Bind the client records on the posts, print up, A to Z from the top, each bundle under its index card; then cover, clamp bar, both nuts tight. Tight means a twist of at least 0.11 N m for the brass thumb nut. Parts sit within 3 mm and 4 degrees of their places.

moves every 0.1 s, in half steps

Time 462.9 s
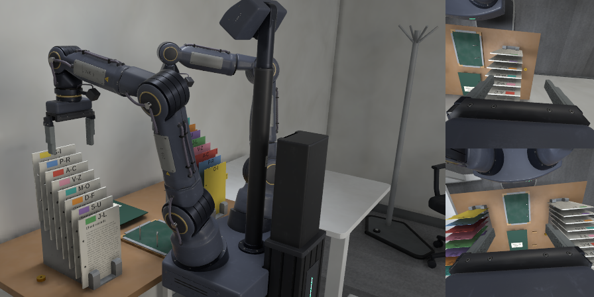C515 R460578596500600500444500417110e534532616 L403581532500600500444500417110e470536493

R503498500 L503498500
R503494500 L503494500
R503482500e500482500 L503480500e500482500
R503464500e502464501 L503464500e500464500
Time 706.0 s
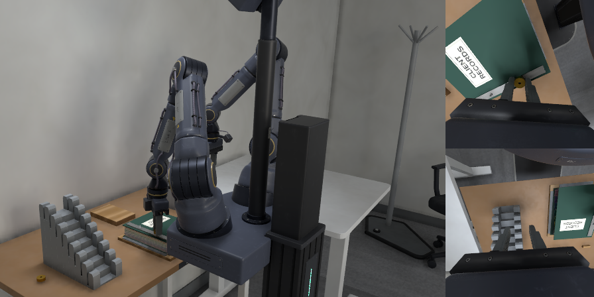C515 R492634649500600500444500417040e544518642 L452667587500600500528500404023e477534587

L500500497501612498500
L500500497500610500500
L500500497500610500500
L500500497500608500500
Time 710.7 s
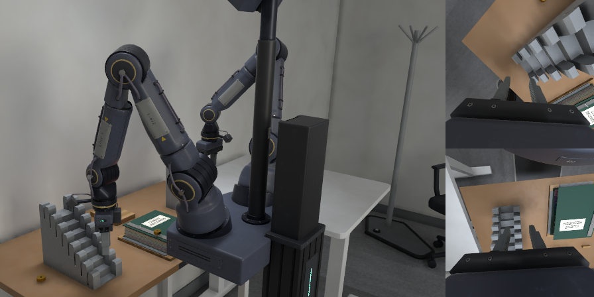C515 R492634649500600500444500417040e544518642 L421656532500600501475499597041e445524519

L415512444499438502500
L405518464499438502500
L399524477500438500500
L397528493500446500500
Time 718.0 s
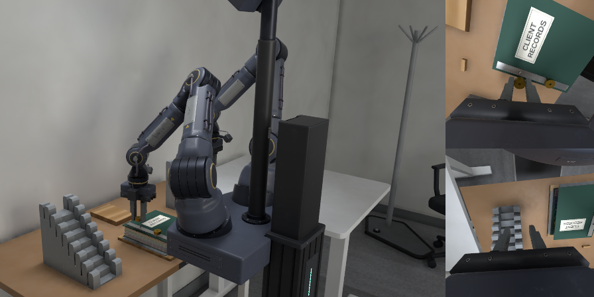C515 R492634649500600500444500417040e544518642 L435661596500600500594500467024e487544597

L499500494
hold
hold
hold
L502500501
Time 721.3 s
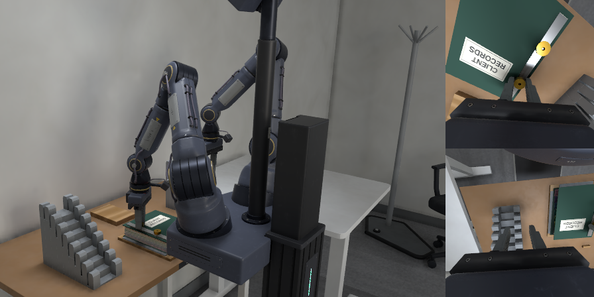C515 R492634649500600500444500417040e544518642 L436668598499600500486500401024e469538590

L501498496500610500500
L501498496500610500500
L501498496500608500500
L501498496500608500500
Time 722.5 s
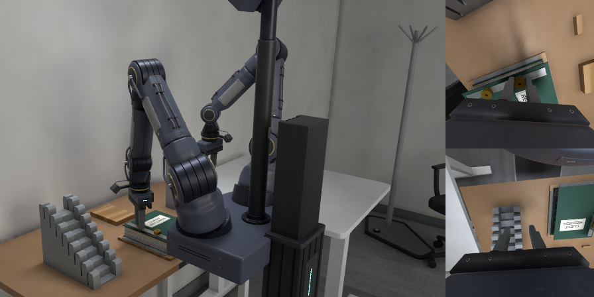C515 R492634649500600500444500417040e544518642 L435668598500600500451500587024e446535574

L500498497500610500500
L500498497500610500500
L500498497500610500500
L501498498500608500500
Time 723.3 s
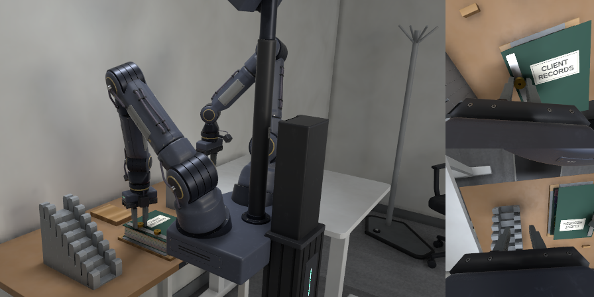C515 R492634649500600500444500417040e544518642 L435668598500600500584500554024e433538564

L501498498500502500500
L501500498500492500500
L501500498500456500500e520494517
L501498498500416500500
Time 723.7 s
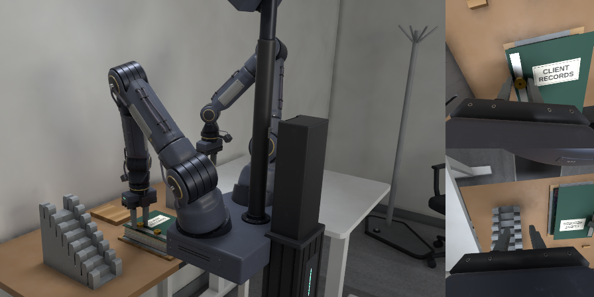C515 R492634649500600500444500417040e544518642 L435668598500600500571500571032e435538565

L501498498502396501500
L501500498500394500500
L501500498500394500500
L501498498500392500500
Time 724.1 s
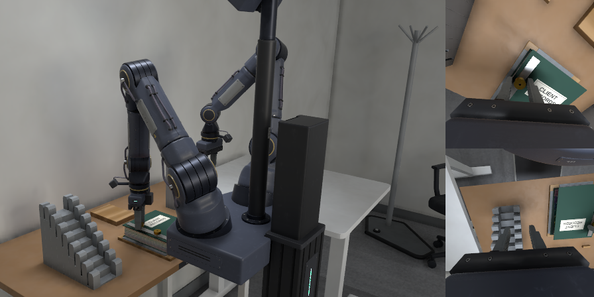C515 R492634649500600500444500417040e544518642 L435668598500600500498500600032e442536570

L501498498500394500500
L501498498500394500500
L501500498500394500500e535498527
L502500497500396500500
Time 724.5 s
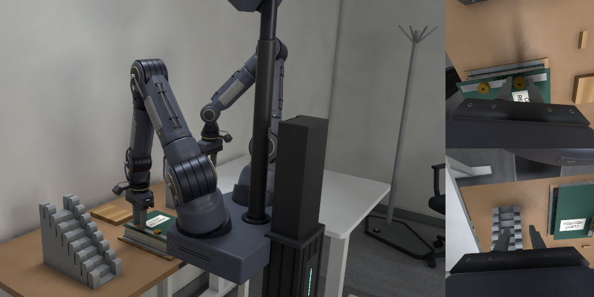C515 R492634649500600500444500417040e544518642 L435668598500600500427500568032e448535575

L502498497500394500500
L501498498500392500500
L501500498500394500500
L501500498500394500500
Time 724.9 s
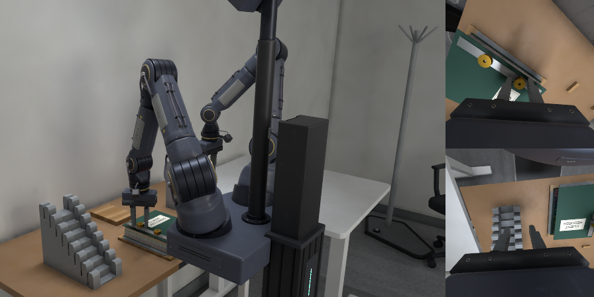C515 R492634649500600500444500417040e544518642 L435668598500600500400500505032e455535580

L501498498500392500500
L501498498500394500500e537506527
L501498498500394500500
L501500498500394500500
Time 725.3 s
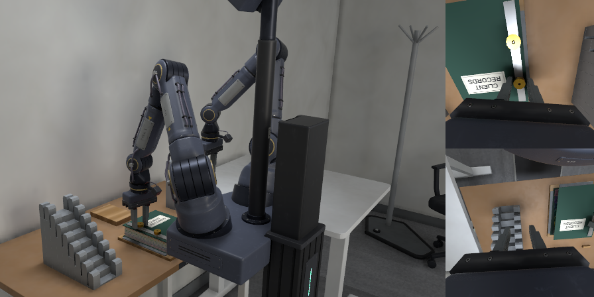C515 R492634649500600500444500417040e544518642 L436667598500600500428500430032e462536585

L503500500502396501500
L503500500502394501500
L501498498501394498500e542518530
L501498498501394498500
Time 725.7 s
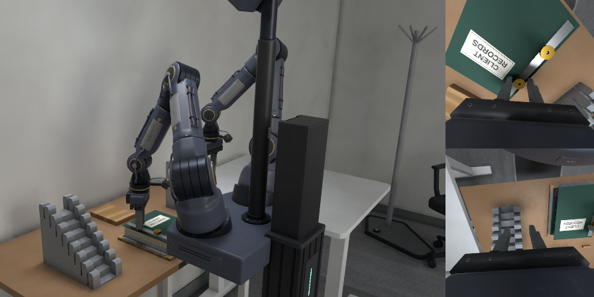C515 R492634649500600500444500417040e544518642 L436668598500600500499500400032e471539591

L500500500500394500500
L501500498500394500500
L500498497500392500500
L500498497500398500468e540528523
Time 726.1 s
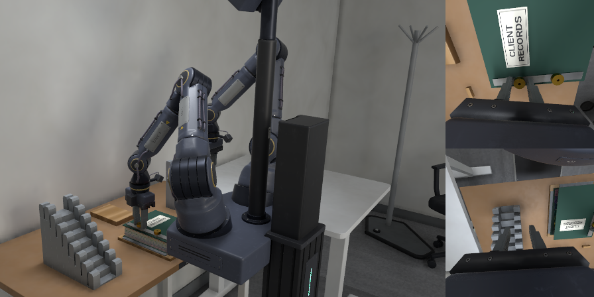C515 R492634649500600500444500417040e544518642 L436667598500600500578500437032e480544597

L500500500502420501500
L500500500502446501500
L500500497500474500500
L500500497500492500500
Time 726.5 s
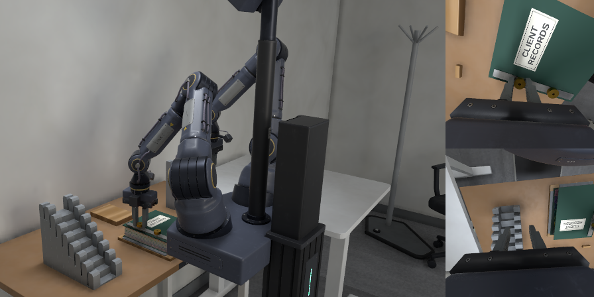C515 R492634649500600500444500417040e544518642 L436668598500600500594500467024e484547600

hold
hold
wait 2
L501500498500546500500
L502500497500592500500e470478484
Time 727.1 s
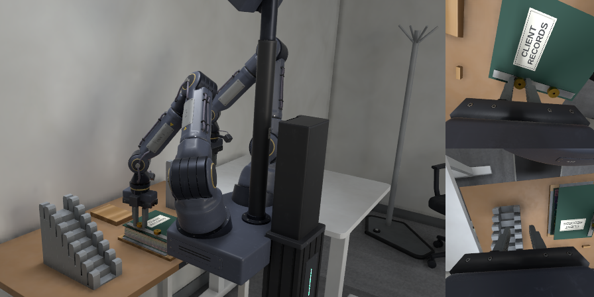C515 R492634650500600500444500417040e544518642 L436668598500600500590500456024e483546599

L501500496500612500500
L501500496500610500500
L501500496500612500500
L500500497500612500500e461480475
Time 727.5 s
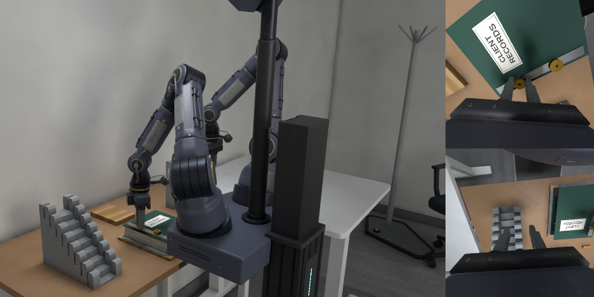C515 R492634650500600500444500417040e544518642 L436668598500600500528501404024e474540593

L500500497500610500500
L500500497499608502500
L500500497499610502500
L500498497500610500500
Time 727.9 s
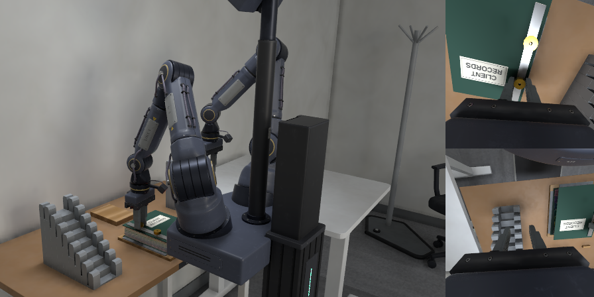C515 R492634649500600500444500417040e544518642 L436668598499600500448500415024e465537587

L500498497500612500500
L500498497500608500500
L500498497500608500500
L500498497499610502500
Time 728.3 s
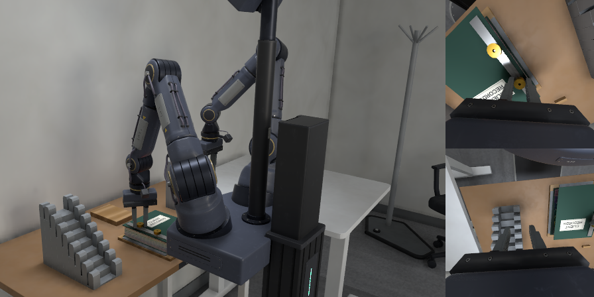C515 R492634649500600500444500417040e544518642 L436668597500600501404500471024e456535581

L501498498499610502500e476498485
L501498498500610500500
L501498498500610500500
L501498498500610500500
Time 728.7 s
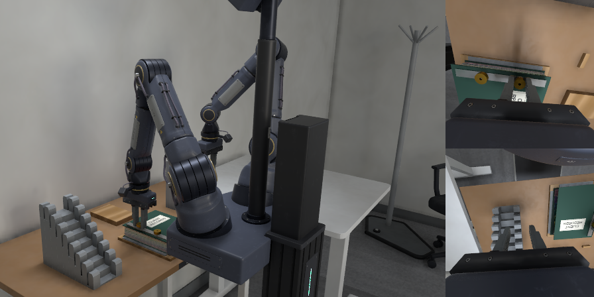C515 R492634649500600500444500417040e544518642 L435668598500600500414500551024e450535577

L501498498500608500500
L501498498500610500500e475504480
L501498498500610500500
L501498498500610500500
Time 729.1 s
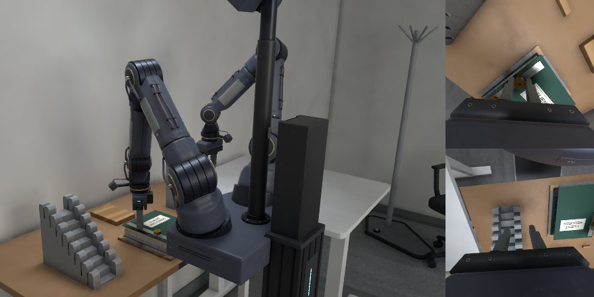C515 R492634649500600500444500417040e544518642 L435668598500600500490500600024e444535572

L501498498500608500500
L501498498500608500500
L501498498500612500500
L501498498500600500515e472508480
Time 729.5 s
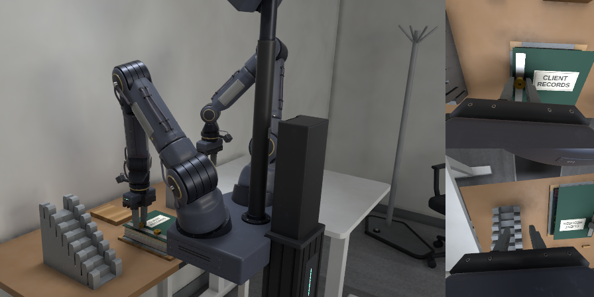C515 R492634649500600500444500417040e544518642 L435668598500600500559500581024e436537566

L501498498500562500508
hold
hold
hold
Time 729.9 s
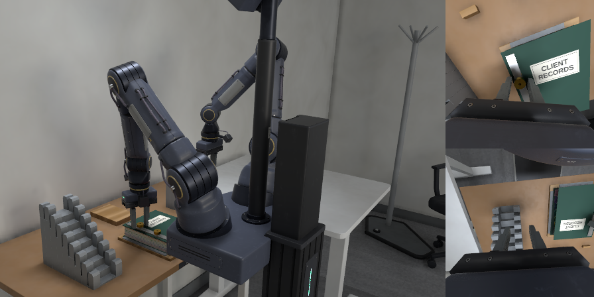C515 R492634649500600500444500417040e544518642 L435668598500600500585500553034e434538565

hold
L501500498500492500500
L501500498500456500500
L501498498500416500500
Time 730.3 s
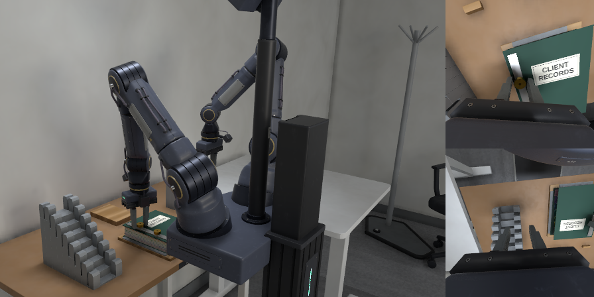C515 R492634649500600500444500417040e544518642 L435668598500600500581500558032e435538566

L501498498502396501500
L501498498500392500500
L501500498500394500500
L501500498500392500500
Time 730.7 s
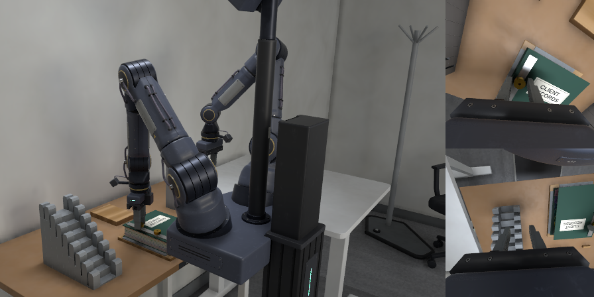C515 R492634649500600500444500417040e544518642 L435667598500600500519500598032e441536570

L502498497500392500500e537494527
L502498497500392500500
L501498498500392500500
L501500498500396500500
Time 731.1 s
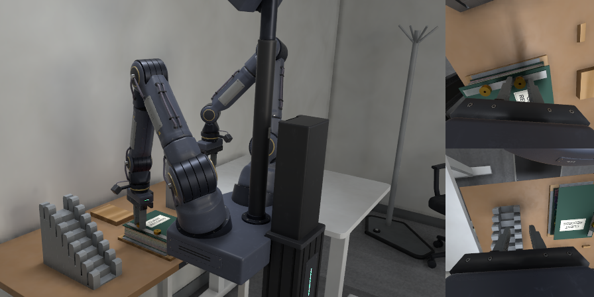C515 R492634649500600500444500417040e544518642 L435667598500600500434500575032e449535576

L501500498500394500500
L502500497500396500500
L502498497500396500500
L501498498500394500500
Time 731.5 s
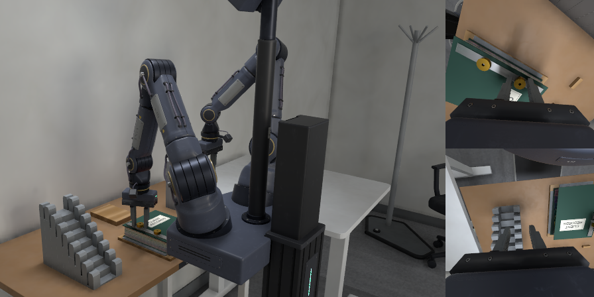C515 R492634649500600500444500417040e544518642 L436668598500600500400500504032e455535580

L501498498500394500500e536506526
L501500498500394500500
L501500498500394500500
L501500498500394500500
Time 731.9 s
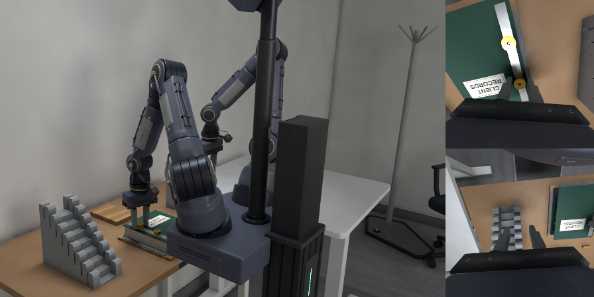C515 R492634649500600500444500417040e544518642 L436668598500600500427500431032e462536585

L501498498502392501500
L501498498502394501500e544514529
L503498500501394498500
L502500501501394498500
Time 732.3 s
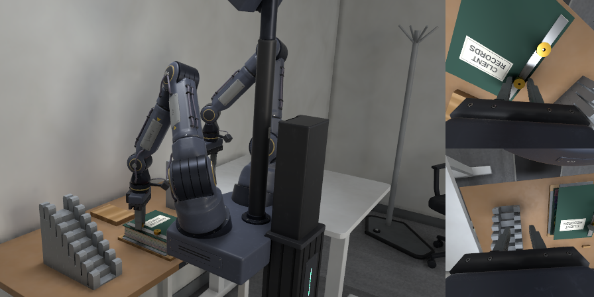C515 R492634649500600500444500417040e544518642 L436667598500600500499500400032e471539591

L500500500500394500500
L500500497500394500500
L500498497500392500500e545528527
L500498497500396500468
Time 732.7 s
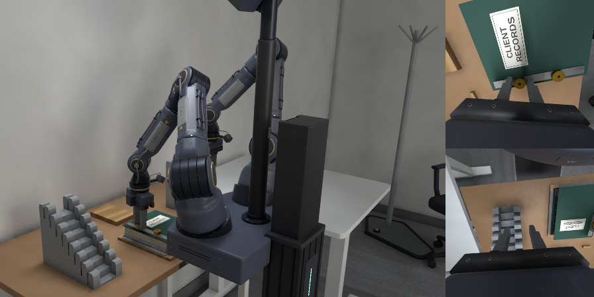C515 R492634649500600500444500417040e544518642 L436668598500600500571500430032e480544597

L500498500502420501500
L500500500502448501500
L500500497500474500500
hold
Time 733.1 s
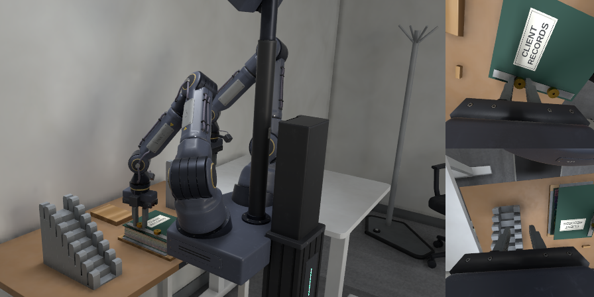C515 R492634649500600500444500417040e544518642 L436668598500600500594500466024e484547600

L501498498500498500500
hold
hold
hold
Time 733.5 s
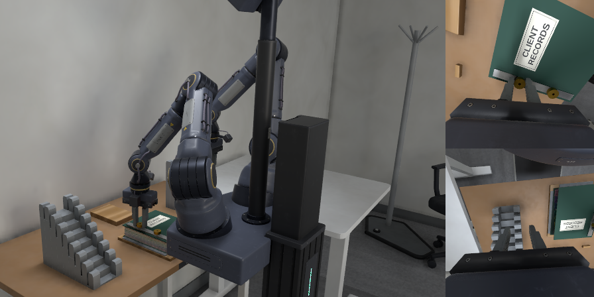C515 R492634649500600500444500417040e544518642 L436668598500600500595500467024e484547600

L501500498500546500500e487492494
L501500498500592500500
L502500497500610500500
L502500497500610500500e460474477
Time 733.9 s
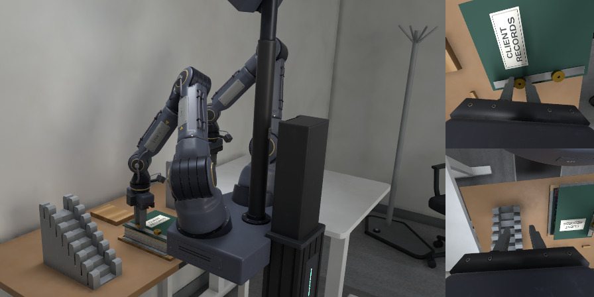C515 R492634649500600500444500417040e544518642 L436668598499600500564500423024e479543596

L500500497500608500500
L500498497500610500500
L500498497500610500500
L500498497500608500500e461486475
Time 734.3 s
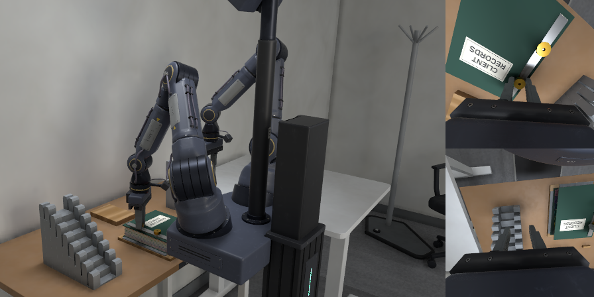C515 R492634649500600500444500417040e544518642 L436668598499600500478500403024e470539590

L500498497500610500500
L500498497500610500500
L500498497500610500500
L500498497500612500500
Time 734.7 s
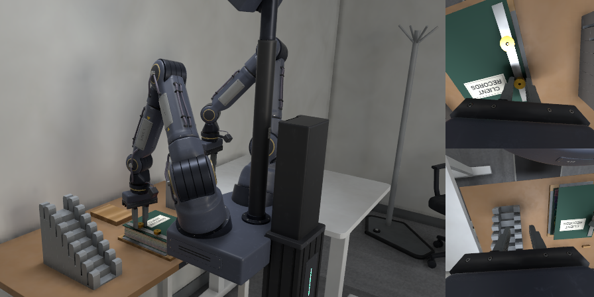C515 R492634649500600500444500417040e544518642 L436668598500600501413500451023e461536584

L500498497499612502500
L501498498499608502500
L501498498500610500500
L501498498500608500500e474498481
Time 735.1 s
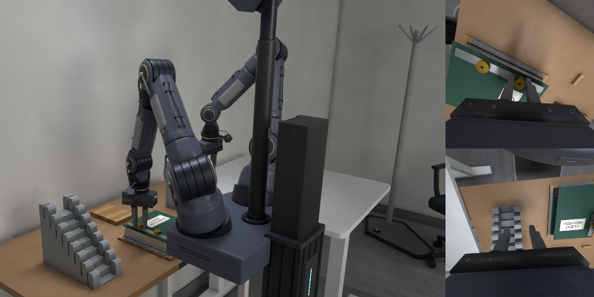C515 R492634649500600500444500417040e544518642 L435668598500600500405500530023e453535579

L501498498500608500500
L501498498500610500500
L501498498500610500500
L501498498500608500500
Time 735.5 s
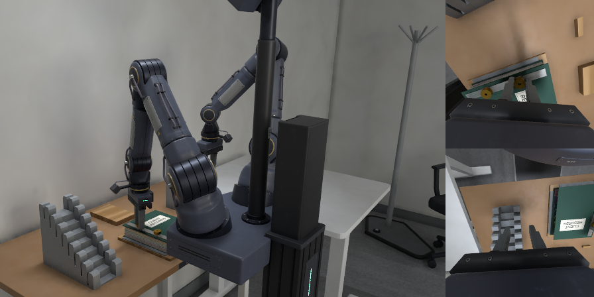C515 R492634649500600500444500417040e544518642 L435668598500600500457500590023e447535575

L501498498500610500500
L501498498500612500500e471504479
L501498498500608500500
L501498498500600500514
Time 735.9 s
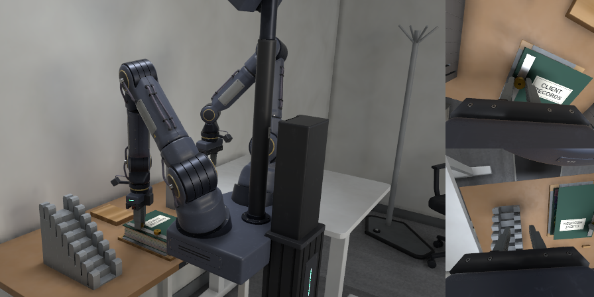C515 R492634649500600500444500417040e544518642 L435668598500600500536500593023e441536570

L501498498500564500509
hold
L501498498500502500500
L501500498500492500500
